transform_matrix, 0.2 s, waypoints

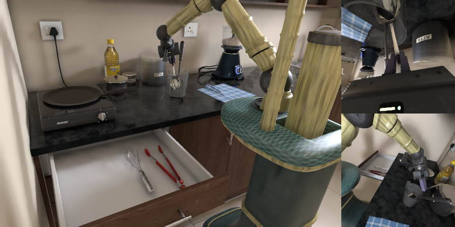R 661 107 312, 46 -50 -74, 52 82 -23, 12. Camera -503 776 620, 78 -45 -43, -48 -87 4
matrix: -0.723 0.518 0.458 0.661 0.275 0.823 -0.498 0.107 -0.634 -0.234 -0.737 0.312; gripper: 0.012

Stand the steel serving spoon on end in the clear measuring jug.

matrix: -0.722 0.520 0.457 0.658 0.276 0.821 -0.499 0.106 -0.635 -0.234 -0.736 0.313; gripper: 0.000
